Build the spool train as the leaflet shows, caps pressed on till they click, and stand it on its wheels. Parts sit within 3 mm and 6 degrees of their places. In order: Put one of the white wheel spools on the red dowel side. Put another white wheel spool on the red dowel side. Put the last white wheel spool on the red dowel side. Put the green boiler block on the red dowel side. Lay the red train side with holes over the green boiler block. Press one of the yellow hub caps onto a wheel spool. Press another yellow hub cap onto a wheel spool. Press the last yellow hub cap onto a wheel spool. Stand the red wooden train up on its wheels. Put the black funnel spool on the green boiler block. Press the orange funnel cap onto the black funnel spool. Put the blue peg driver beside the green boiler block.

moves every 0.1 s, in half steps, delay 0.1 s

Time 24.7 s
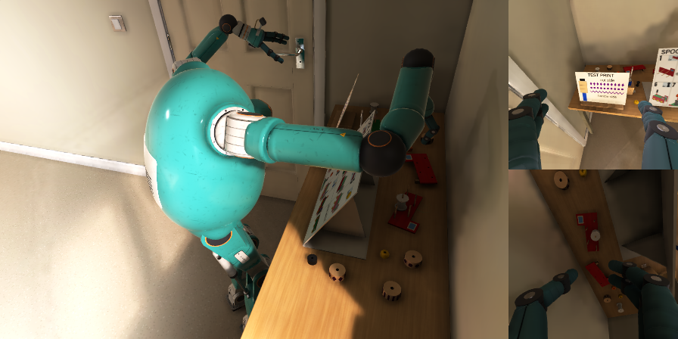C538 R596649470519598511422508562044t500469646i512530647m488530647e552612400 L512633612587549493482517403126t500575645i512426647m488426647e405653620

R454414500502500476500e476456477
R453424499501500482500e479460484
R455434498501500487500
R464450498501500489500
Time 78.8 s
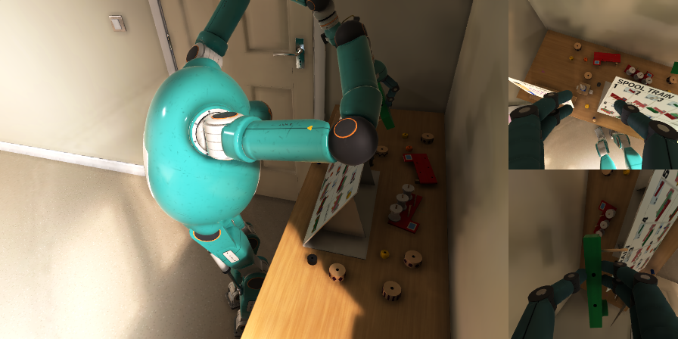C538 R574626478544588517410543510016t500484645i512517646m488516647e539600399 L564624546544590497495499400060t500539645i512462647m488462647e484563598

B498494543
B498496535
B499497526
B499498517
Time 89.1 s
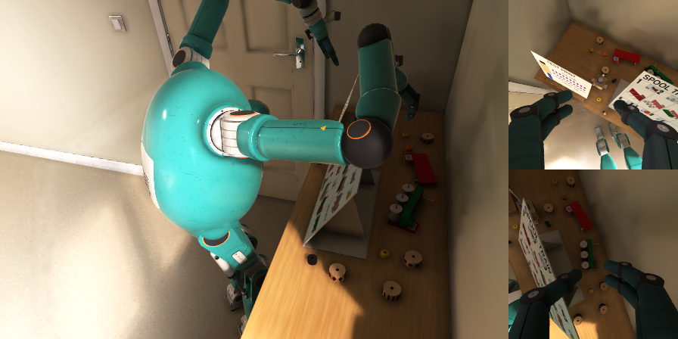C538 R583628467541591511575474440031t500475645i512524646m488524647e542599393 L554624561544590505512499401060t500539645i512462647m488462647e466563599

R485482498501500498500
hold
hold
hold
B500500498
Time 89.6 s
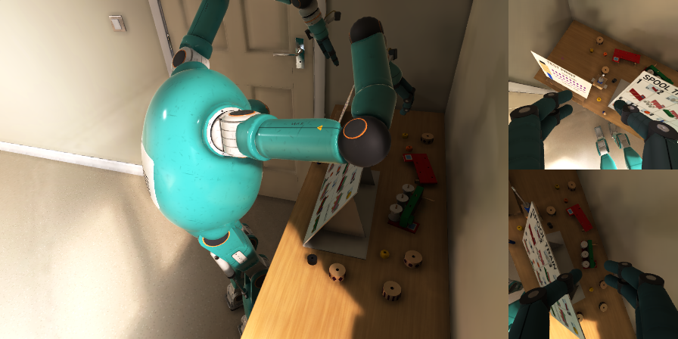C538 R580624467542590512575473440031t500475645i512524646m488524647e541597392 L554624561544590505512499401060t500539645i512462647m488462647e467563599

B500501492
B501502484
B501503475
B502504466
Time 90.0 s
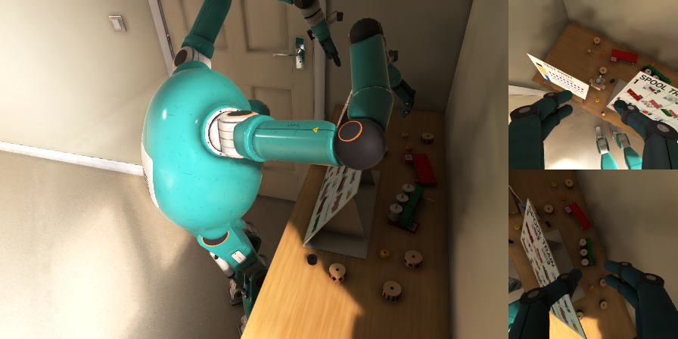C538 R579624463542590511573473437031t500475645i512524646m488524647e538597390 L556624558544590503508500400060t500539645i512462647m488462647e469563599

B502505458
B502506451
B503507444
B503508438
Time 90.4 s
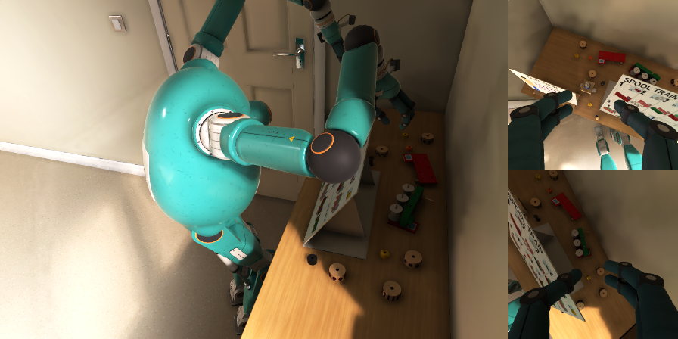C538 R574624449543590505564473428031t500475645i512524646m488524647e525597382 L564624546544590497495500400060t500539645i512462647m488462647e482563598

B503508432
B504509428
B504509425
B504510421
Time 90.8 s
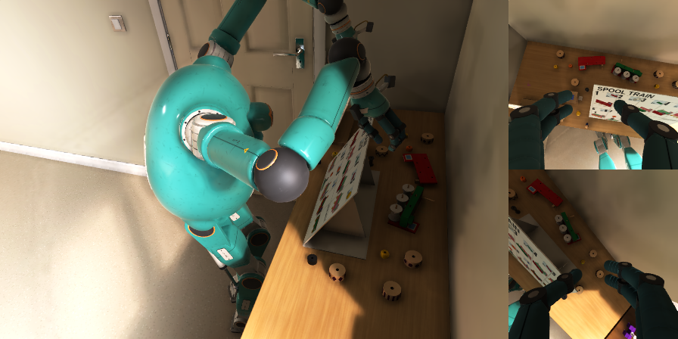C538 R563624428543590496548473417031t500475645i512524646m488524647e502597373 L573624525543590489475500403060t500539645i512462647m488462647e502563593

B504510418
B504510417
B504510417
B505510419
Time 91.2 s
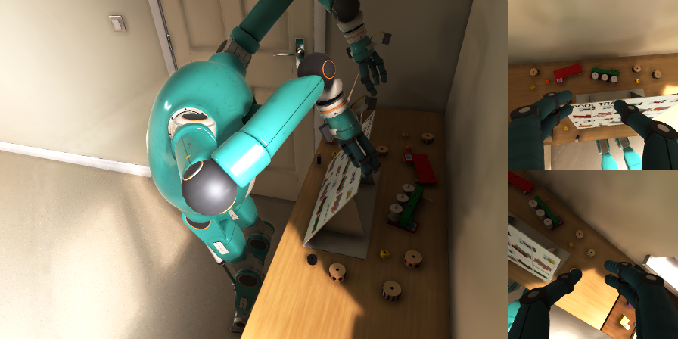C538 R544624406541590485526473407031t500475645i512524646m488524647e472597368 L577624498538590478452500412060t500539645i512462647m488462647e525563581

R500500500 B505509421
B504509422
B503509426
B503509430
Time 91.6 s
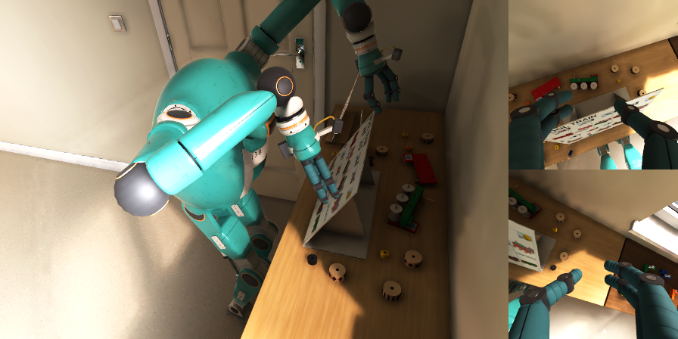C538 R521624391536590476503473404031t500475645i512524646m488524647e442597370 L576624472532590470432500426060t500539645i512462647m488462647e545563565

B503508435
B503507442
B503506449
B502505456
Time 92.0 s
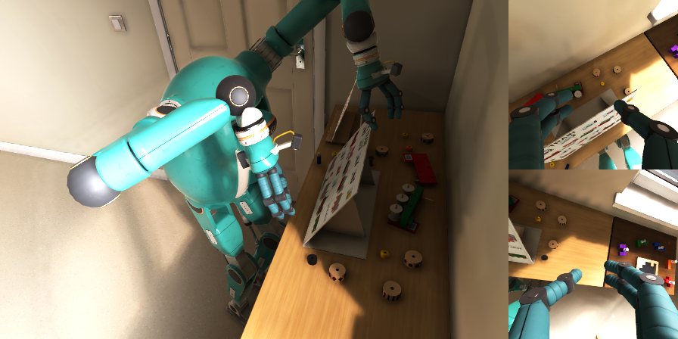C538 R501624382531590470485473405031t500475645i512524646m488524647e418597378 L569624452526590464420500440060t500539645i512462647m488462647e557563548

B502504463
B501504471
B501503480
B501502489
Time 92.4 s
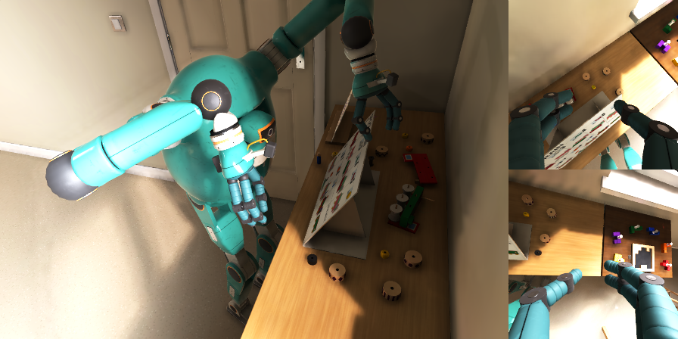C538 R489624379528590467475473407031t500475645i512524646m488524647e405597384 L564624441522590462414500449060t500539645i512462647m488462647e563563537

hold
hold
hold
hold
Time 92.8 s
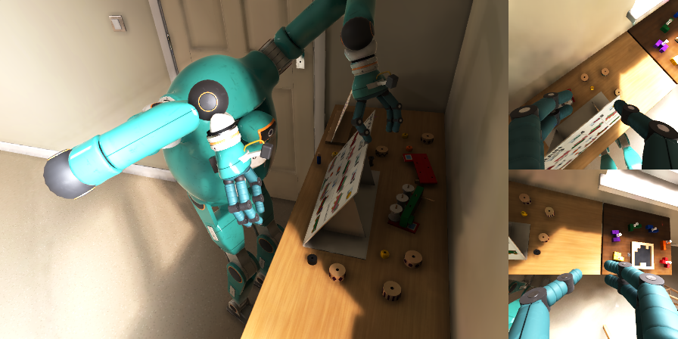C538 R488624379527590466474473407031t500475645i512524646m488524647e403597385 L564624440522590462413500450060t500539645i512462647m488462647e564563535

L519516518498492504500t500507500i500493500m500493500
L540536535498482507500
L551554549496470511500t500506500
L552564554491460512500
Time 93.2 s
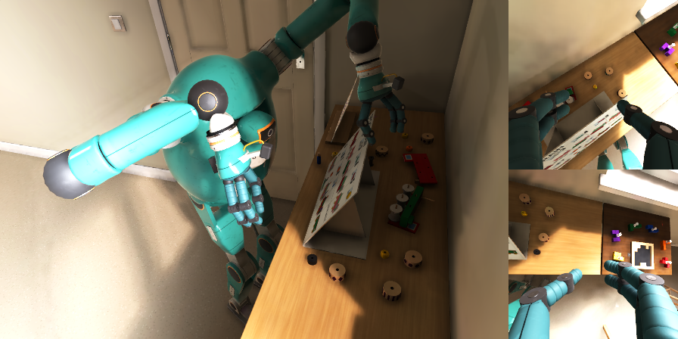C538 R488624379527590466474473407031t500475645i512524646m488524647e403597385 L569629445522590462418496442070t500544645i512457647m488457647e566565539

L551572556487454510500
L550572555485450507500e513518540
L552572554485444507500e511516534
L553570555485442509500e513524530
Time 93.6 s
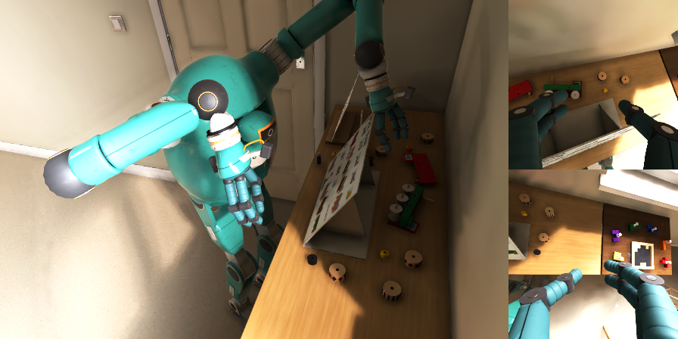C538 R488624379528590466474473407031t500475645i512524646m488524647e403597385 L581645457529588462444484419073t500546645i512456647m488456647e570570549

L552572554484442515500e518532529
L552568554482440516500
L552568554485440517500
L549566550484440515500
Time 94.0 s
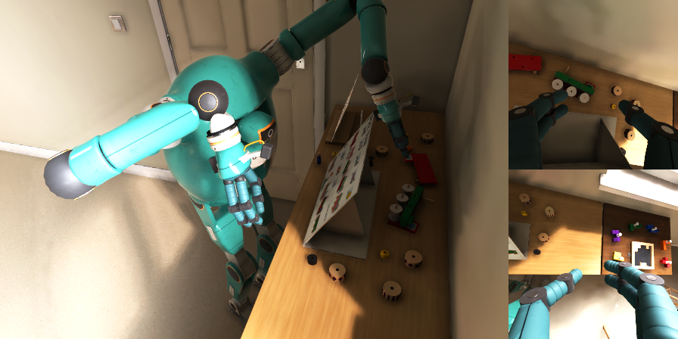C538 R488624379527590466474473407031t500475645i512524646m488524647e403597385 L593660469536587466486469406073t500546645i512455647m488456647e574576555

L548568549481440515500e519550528
L549566550481440515500e518552529
L552568554481440515500
L550568552481440512500
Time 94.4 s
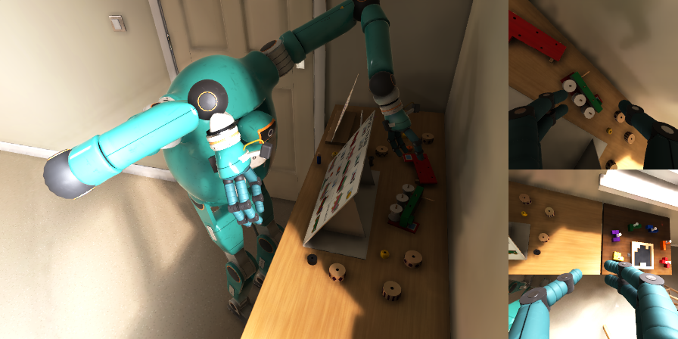C538 R488624379528590466474473407031t500475645i512524646m488524647e403597385 L604675480539587471531458415073t500546645i512455647m488456647e578586561

L550570552480440513500
L553570552481442515500
L553568552491444525500
L551564549500448536500e510520480
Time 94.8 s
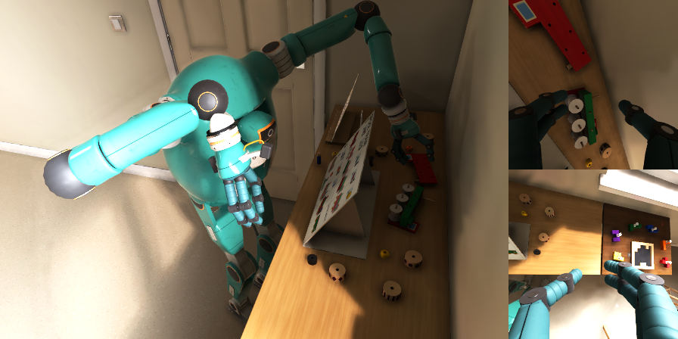C538 R488624379527590466474473407031t500475645i512524646m488524647e403597385 L615690492541588477568454443073t500546645i512455647m488456647e580596566

L549558543505456542500
L547554542510460545500
L545556538514464545500
L543550535513466540500
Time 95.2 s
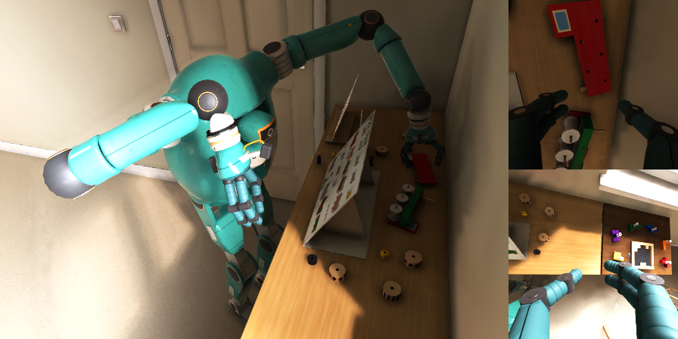C538 R488624379527590466474473407031t500475645i512524646m488524647e403597385 L625703502516598492593482469073t500546645i512455647m488455647e583602560

L533542530509472528500
L526532523507480515500
L517520515505488506500
L509512508
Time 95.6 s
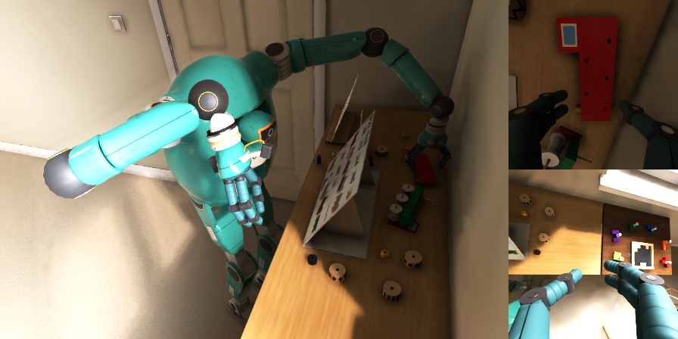C538 R488624379527590466474473407031t500475645i512524646m488524647e403597385 L631712509498600500599502486073t500546645i512455647m488455647e585613552

L504506505500498500500
hold
L503500500
hold
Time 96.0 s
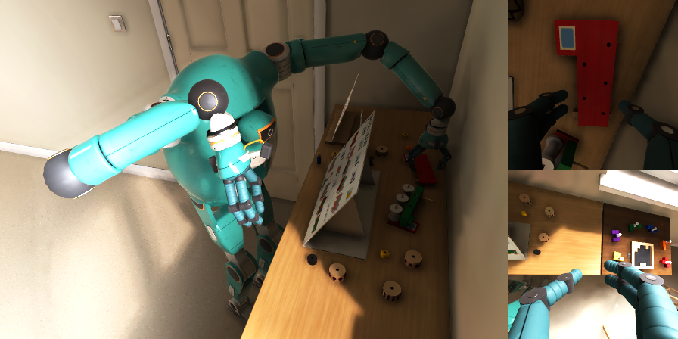C538 R488624379527590466474473407031t500475645i512524646m488524647e403597385 L632713509498600500599502488073t500546645i512455647m488455647e586615551

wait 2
L500502500
L500506500
L500510500
L500512500
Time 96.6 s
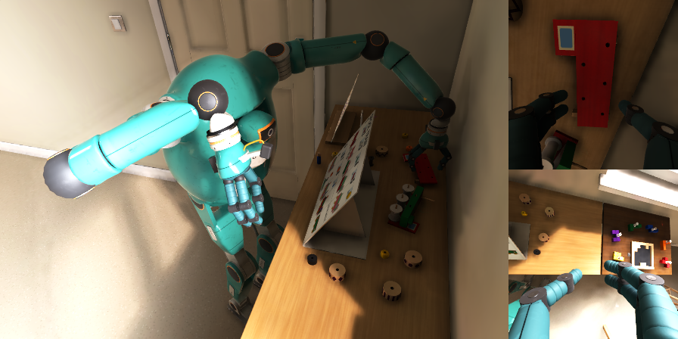C538 R488624379527590466474473407031t500475645i512524646m488524647e403597385 L632713510498600500599502487073t500546645i512455647m488455647e586616551

L501512502500498500500
L501510502
L501510502
L500510500
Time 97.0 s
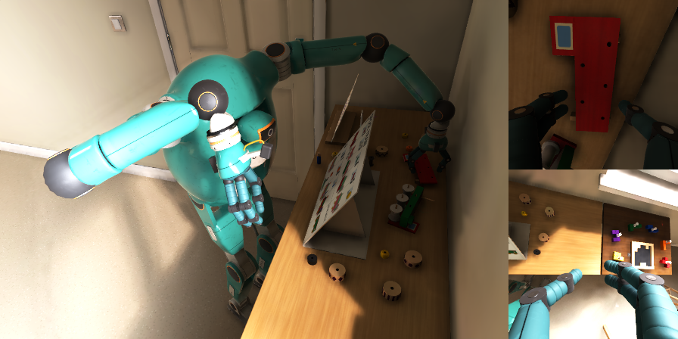C538 R488624379527590466474473407031t500475645i512524646m488524647e403597385 L632716510498600500599502488073t500546645i512455647m488455647e586617550

L500512500502500499500
L500512500
L500512500
L500510500
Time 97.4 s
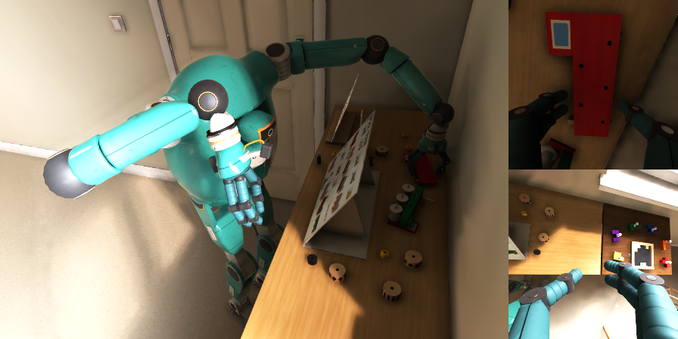C538 R488624379527590466474473407031t500475645i512524646m488524647e403597385 L632718510498600501599502488073t500546645i512455647m488455647e586619549

L500510500
L501510502
L500510500
L500512500
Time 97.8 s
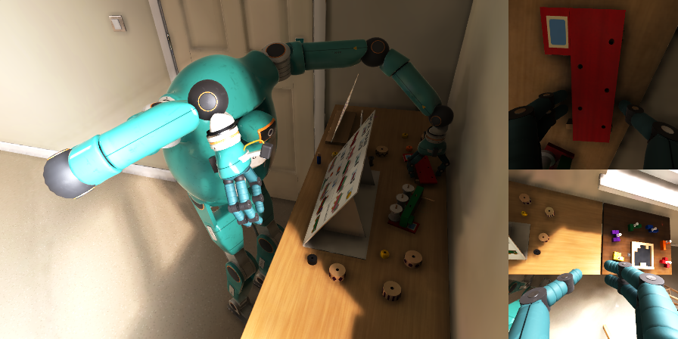C538 R488624379527590466474473407031t500475645i512524646m488524647e403597385 L633721510498600501599502488073t500546645i512455647m488455647e586620549

L500500500
hold
hold
hold
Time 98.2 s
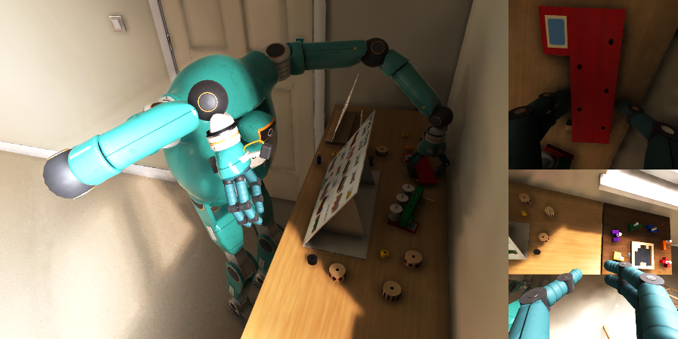C538 R488624379527590466474473407031t500475645i512524646m488524647e403597385 L633721510499600501599501488073t500546645i512455647m488455647e586621549

hold
hold
L500492500t500495500i500505500m500505500
L500484500
L500486500t500495500i500505500m500505500
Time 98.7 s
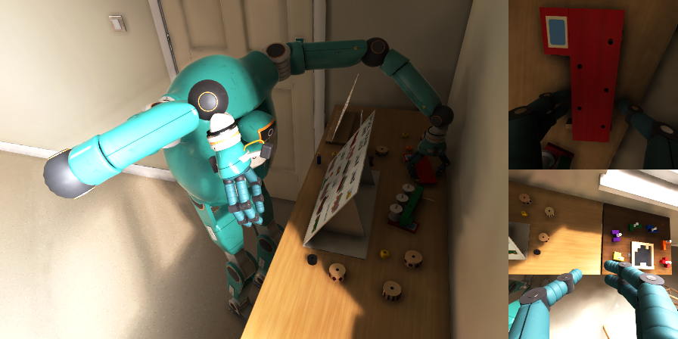C538 R488624379527590466474473407031t500475645i512524646m488524647e403597385 L633720510499600501599502488069t500544645i512457647m488457647e586620549

Lt500495500i500505500m500505500
Lt500495500i500505500m500505500
Lt500495500i500505500m500505500
Lt500495500i500505500m500505500
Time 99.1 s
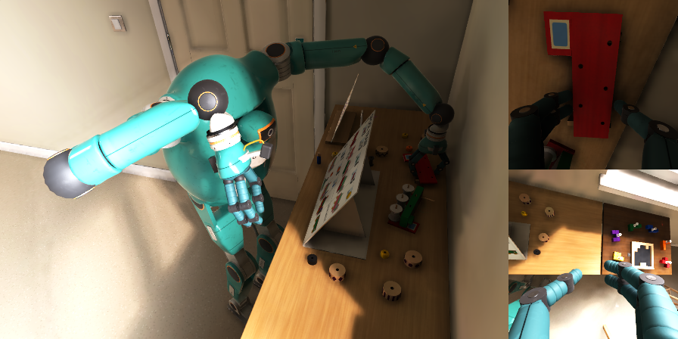C538 R488624379527590466474473407031t500475645i512524646m488524647e403597385 L633718510499600501599502488058t500538645i512463647m488463647e586619549

Lt500495500i500505500m500505500
Lt500501500i500501500m500501500
Lt500492499i500506499m500506499
Lt500483496i500512497m500512497
Lt500476494i500517496m500517496
hold
Li500518496m500517496
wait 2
L500486500
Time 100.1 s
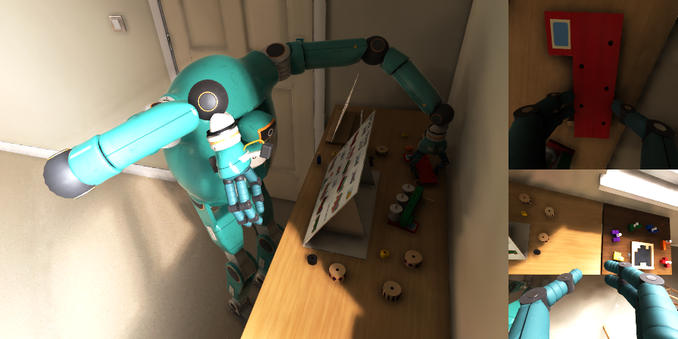C538 R488624379527590466474473407031t500475645i512524646m488524647e403597385 L633719510499600501599502488050t500534645i512467646m488467646e586619549

L500472500
L500466500
L500472500
L500480500
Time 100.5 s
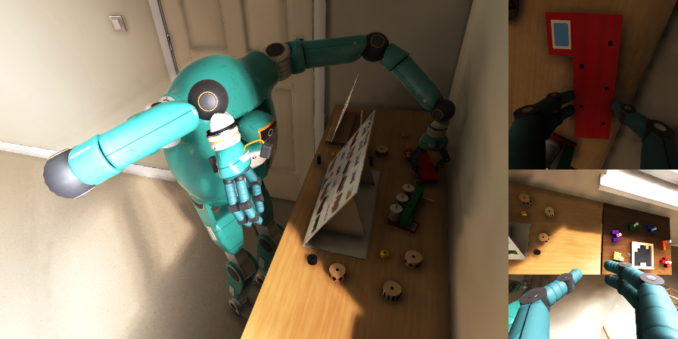C538 R488624379527590466474473407031t500475645i512524646m488524647e403597385 L633714510499600501599501488050t500534645i512467646m488467646e586616551

L500490500
hold
L500498500
hold
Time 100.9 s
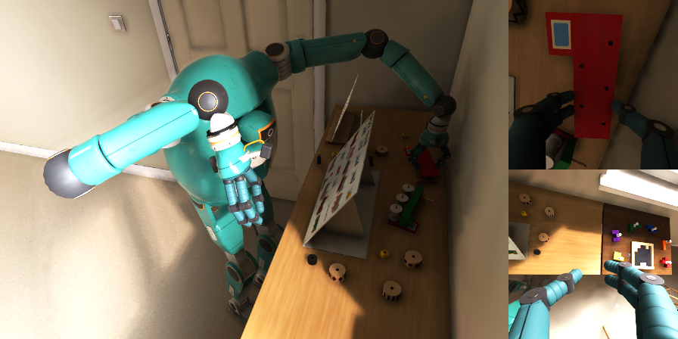C538 R488624379527590466474473407031t500475645i512524646m488524647e403597385 L633711510498600501599502488050t500534645i512467646m488467646e586614551

hold
hold
L494476502
L486450505
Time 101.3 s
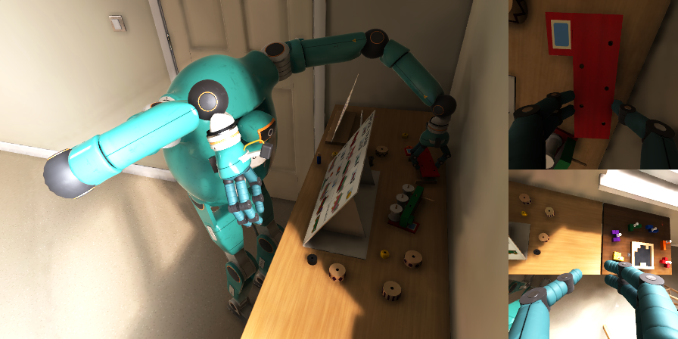C538 R488624379527590466474473407031t500475645i512524646m488524647e403597385 L632711510498600501599502488050t500534645i512467646m488467646e586614552

L475426510
L463414514
L458406515500504500500
L460412513500510500500
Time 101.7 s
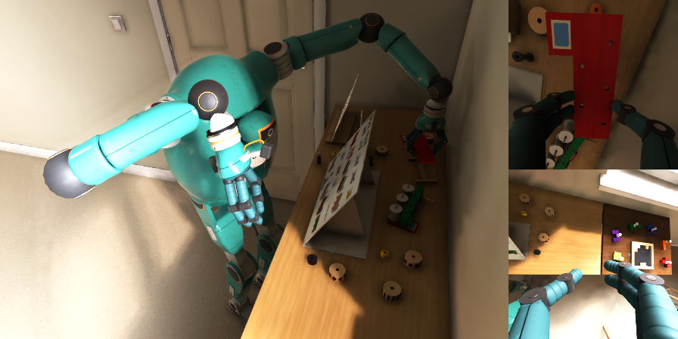C538 R488624379527590466474473407031t500475645i512524646m488524647e403597385 L626694512499600500599501488050t500534645i512467646m488467646e583604560

L470434503499530498500
L478456494499550496500e488474520
L481476485498562491500
L478486479497564490500
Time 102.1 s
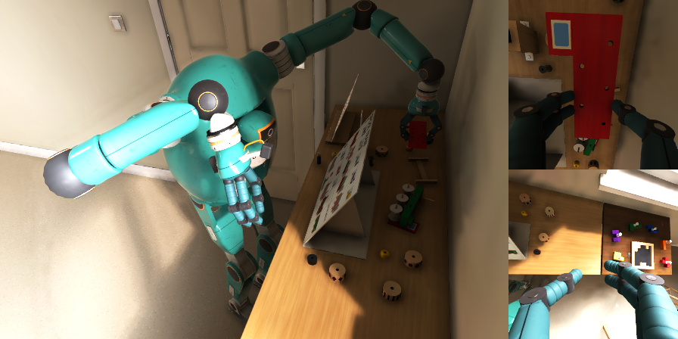C538 R488624379527590466474473407031t500475645i512524646m488524647e403597385 L620681512502600500592498462050t500534645i512467646m488467646e579596569

L478496479499562488500
L478502479497562487500
L480506478499560486500
L481508479501560484500
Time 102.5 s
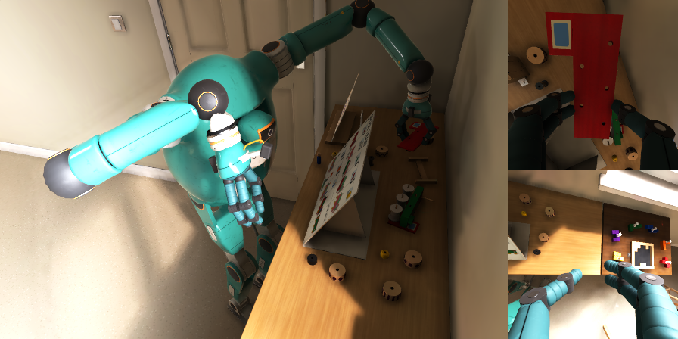C538 R488624379527590466474473407031t500475645i512524646m488524647e403597385 L615681507511599495564490424050t500534645i512467646m488467646e578595571

L484510482502560483500
L484510482503562485500e498496501
L484510482505560486500
L484512482506560485500
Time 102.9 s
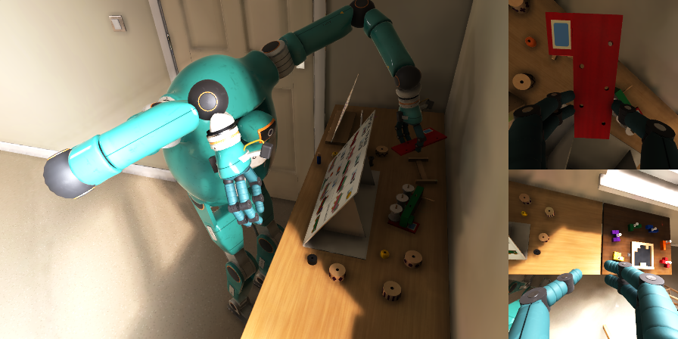C538 R488624379527590466474473407031t500475645i512524646m488524647e403597385 L612683503519598491522487403050t500534645i512467646m488467646e578595572

L487514483507562487500
L487512483510562490500
L487510483511560491500
L487512483511560491500e505500484
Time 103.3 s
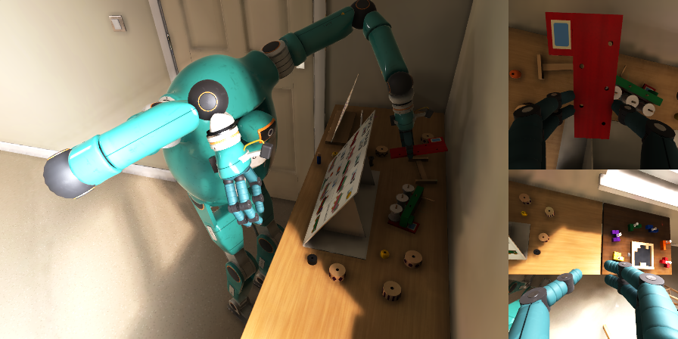C538 R488624379527590466474473407031t500475645i512524646m488524647e403597385 L609685499523596488476493403050t500534645i512467646m488467646e579595571

L487514483512562493500e504494479
L488512481514562495500e506500478
L489512483515562496500e507506479
L488516484514562499500e507504477
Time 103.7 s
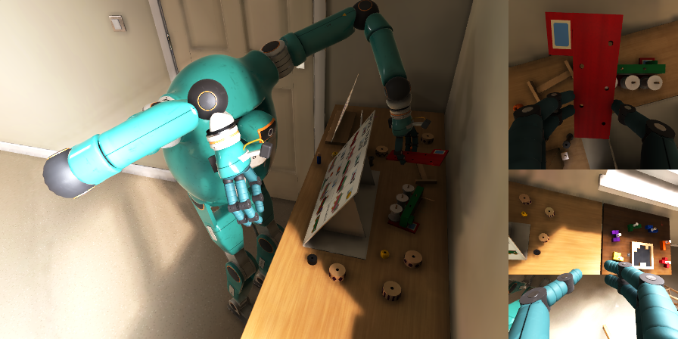C538 R488624379528590466474473407031t500475645i512524646m488524647e403597386 L606688495522597487435504424050t500534645i512467646m488467646e580595567

L489514483514562502500
L490512480514562502500
L488514481514562505500
L489516483514562505500
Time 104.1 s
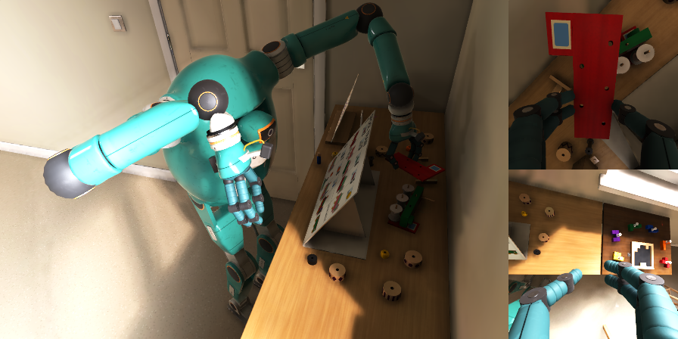C538 R488624379527590466474473407031t500475645i512524646m488524647e403597385 L604691491515598489408510462050t500534645i512467646m488467646e581596562

L489516483512562506500t500477494m500517497
L487516480511562507500
L487518480511562507500
L487518477508562507500e506514465
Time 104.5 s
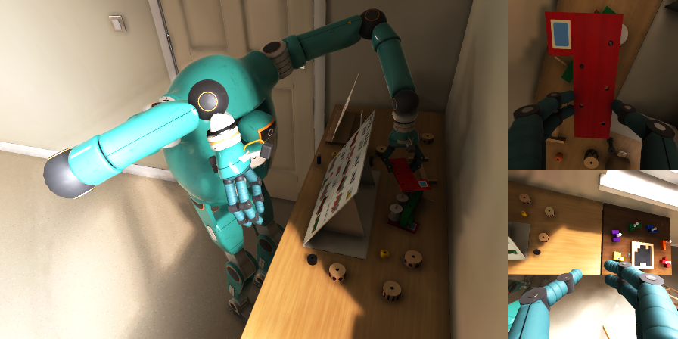C538 R488624379527590466474473407031t500475645i512524646m488524647e403597385 L601695487506600493401507508050t500534645i512467646m488467646e583599555

L487520477505560506500e504512466
L487518480502554503500
L488516484501542502500
L491512489500530500500
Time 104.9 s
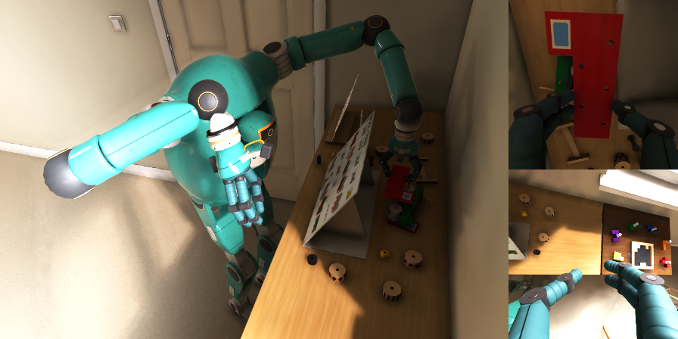C538 R488624379527590466474473407031t500475645i512524646m488524647e403597385 L598699483500600496413503548050t500534645i512467646m488467646e584602548

L495508491500518500500
L498504494500510500500
hold
hold
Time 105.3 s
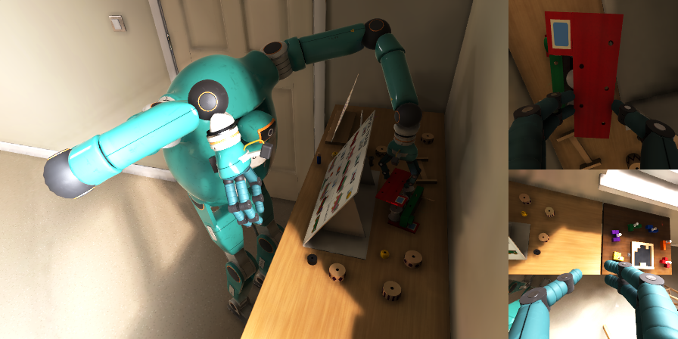C538 R488624379527590466474473407031t500475645i512524646m488524647e403597385 L597701481500600496419502559050t500534645i512467646m488467646e584604546

hold
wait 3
L513504490
L527508479
L532510473502500499500
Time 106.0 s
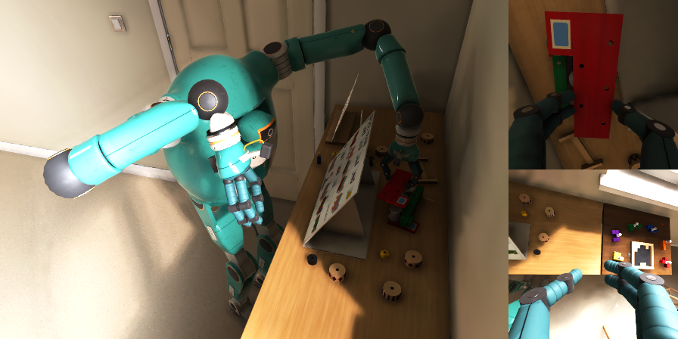C538 R488624379527590466474473407031t500475645i512524646m488524647e403597385 L599701480500600496419502559050t500534645i512467646m488467646e585605545

L532510473
L529510475499498498500
L524510482499498498500
L513508490
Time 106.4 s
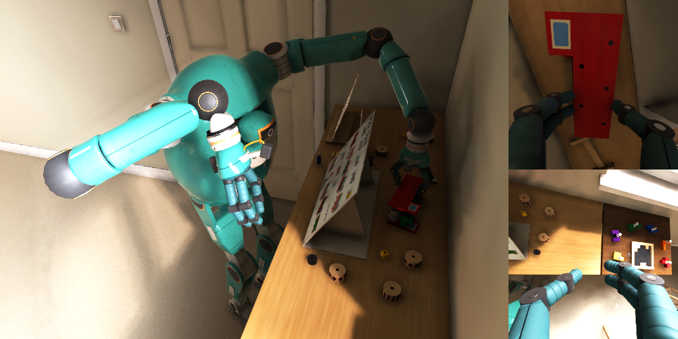C538 R488624379527590466474473407031t500475645i512524646m488524647e403597385 L605703474500600496419503558050t500534645i512467646m488467646e585609539

L505504496
hold
hold
L500502500
hold
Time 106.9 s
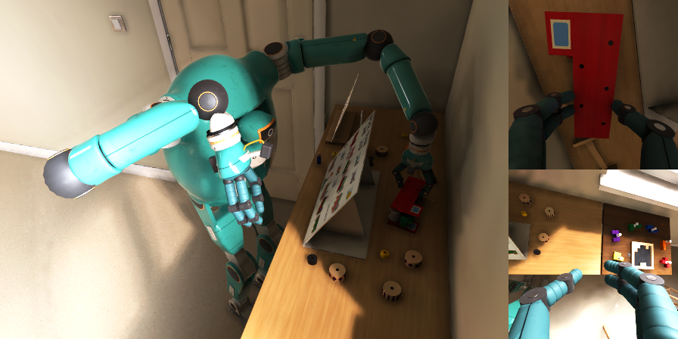C538 R488624379527590466474473407031t500475645i512524646m488524647e403597385 L607704473501600496419503558050t500534645i512467646m488467646e585610538

L500500500
hold
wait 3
L500504500
L500506500500502503500
